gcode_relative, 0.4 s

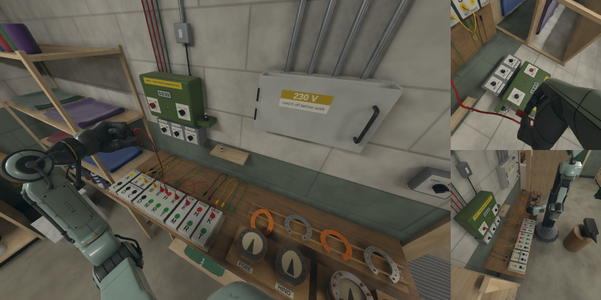R 564 -337 541, -54 -83 -17, 84 -55 0, 0, tips 23 42 129, 25 67 131, 8 54 76, -14 52 67. Base. Head -62 38. Camera 71 -76 839, 37 -70 -62, -88 -47 0

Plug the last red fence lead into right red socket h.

G91 G1 X55.9 Y36.8 Z-0.6 A-0.1 B0.1 C-1.1 S0.0
